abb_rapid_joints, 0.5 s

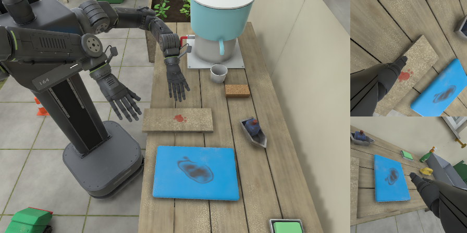R joints 134 2 -113 116 -94 67 -66, 404 77 234, 0 0 -100, 100 0 0, 25, tips 47 87 63, 22 121 81, 4 129 86, -15 122 82, -33 101 74. L joints -30 60 27 131 74 -56 155, 437 306 144, 74 -66 -13, -3 -22 97, 23, tips 47 -87 62, 22 -118 85, 3 -129 85, -15 -122 82, -33 -101 75. Torso joints 689. Camera 869 -124 805, -43 41 -80, 70 71 -2
T_ROB_R: MoveAbsJ [133.7,1.8,-112.9,116.2,-94.0,66.7,-66.1], vmax, fine, tool0;
T_ROB_R: g_MoveTo 25.2;
T_ROB_R: Set_thumb [46.9,87.2,62.5];
T_ROB_R: Set_index [22.3,121.0,81.2];
T_ROB_R: Set_middle [3.7,129.1,85.9];
T_ROB_R: Set_ring [-15.0,121.8,82.2];
T_ROB_R: Set_little [-33.4,101.0,74.5];
T_ROB_L: MoveAbsJ [-30.3,60.4,27.0,131.1,74.0,-55.8,155.0], vmax, fine, tool0;
T_ROB_L: g_MoveTo 23.4;
T_ROB_L: Set_thumb [46.5,-87.4,62.4];
T_ROB_L: Set_index [22.4,-118.0,84.6];
T_ROB_L: Set_middle [3.1,-128.7,85.3];
T_ROB_L: Set_ring [-15.1,-121.8,81.7];
T_ROB_L: Set_little [-33.4,-100.8,74.6];
Set_torso [689.1];

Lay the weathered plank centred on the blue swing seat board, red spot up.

T_ROB_R: g_MoveTo 25.0;
T_ROB_R: Set_thumb [47.9,86.9,62.6];
T_ROB_R: Set_index [22.2,120.7,81.8];
T_ROB_R: Set_middle [2.9,128.9,85.6];
T_ROB_R: Set_ring [-15.1,121.8,82.3];
T_ROB_R: Set_little [-33.6,102.9,71.6];
T_ROB_L: MoveAbsJ [-31.1,60.0,27.7,131.3,73.4,-56.0,156.6], vmax, fine, tool0;
T_ROB_L: g_MoveTo 23.5;
T_ROB_L: Set_thumb [47.6,-87.3,62.7];
T_ROB_L: Set_index [22.7,-120.2,81.7];
T_ROB_L: Set_middle [3.2,-128.8,85.2];
T_ROB_L: Set_ring [-15.2,-122.0,81.6];
T_ROB_L: Set_little [-33.6,-102.9,71.6];
